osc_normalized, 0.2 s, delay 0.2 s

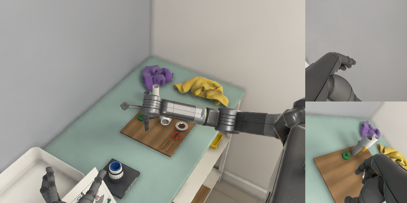R 591 -285 128, 2 1 -100, 42 -91 0, 35, tips 15 13 124, 15 81 125, 6 44 74, -10 41 66, -21 39 60. L 484 280 520, 42 -89 17, -90 -43 -1, 96, tips 15 12 123, 21 -106 124, 4 -106 125, -13 -107 122, -28 -104 102. Base. Camera 139 614 1142, 32 -68 -66, -90 -44 2

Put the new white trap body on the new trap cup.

[-0.021, -0.248, 0.012, 0.001, 0.019, -0.231, 0.27, 0.000, 0.000, 0.000, 0.000, 0.000, 0.000, 0.000, 0.000, 0.000, 0.000, 0.000, 0.000, 0.000, 0.000, 0.000, 0.000, 0.000, 0.000, 0.000, 0.000, 0.000, -1.00, 0.000, 0.000, 0.000, 0.000, 0.000, 0.000, 0.000, 0.000, 0.000, 0.000, 0.000, 0.000, 0.000, 0.000, 0.000, 0.000, 0.000, 0.000]
